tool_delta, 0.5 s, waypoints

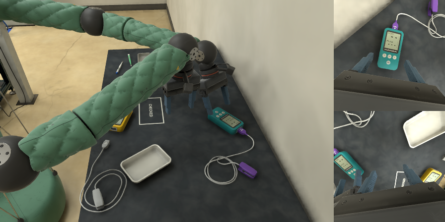R 44 537 664, 0 100 0, -92 0 -39, 73. L 198 613 762, 30 88 -36, -76 0 -65, 86. Camera 1520, 0 64 77, 100 0 0

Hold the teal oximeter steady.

R496487504501500497500 L500500500
